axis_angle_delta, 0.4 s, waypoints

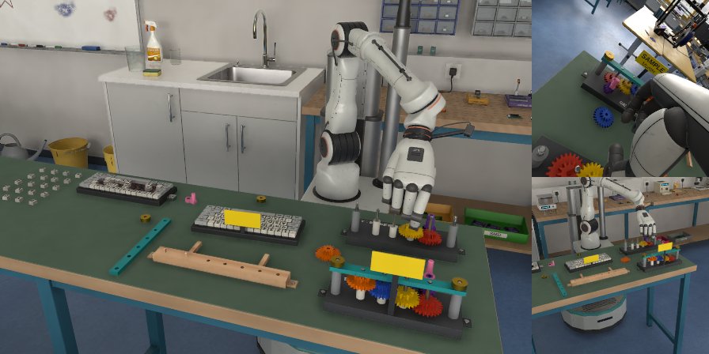R 545 269 957, 3 0 -100, 100 -3 3, 24, tips 24 35 155, 24 98 156, 9 62 105, -14 58 94, -30 55 84. Base. Camera 1560 249 1513, -86 -30 -41, -32 95 0

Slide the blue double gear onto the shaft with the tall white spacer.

position: 3.7 0.3 -1.5; rotation: -0.03 0.00 -1.00 28.3; gripper: 2.4; thumb: 0.0 0.0 0.0; index: 0.0 0.0 0.0; middle: 0.0 0.0 -0.1; ring: 0.0 0.0 0.0; little: 0.0 -0.1 0.0
base: 0.0 0.0 0.0
